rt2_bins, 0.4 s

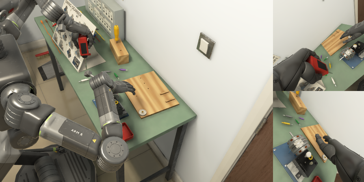R 415 -128 117, 0 0 -100, 94 34 0, 31, tips 65 96 78, 25 141 100, 4 144 111, -18 134 108, -40 107 98. L 365 113 286, 0 0 -100, -98 17 0, 35, tips 5 -20 123, 21 -69 125, 6 -71 126, -13 -71 122, -27 -67 109. Base. Camera 77 -841 992, 37 59 -72, 86 -51 3

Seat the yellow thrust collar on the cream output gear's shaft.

0 128 128 128 128 128 128 255 121 103 140 121 71 151 128 61 128 131 73 139 134 95 138 128 128 128 128 128 128 201 128 128 128 128 128 128 128 128 128 128 128 128 128 128 128 128 128 128
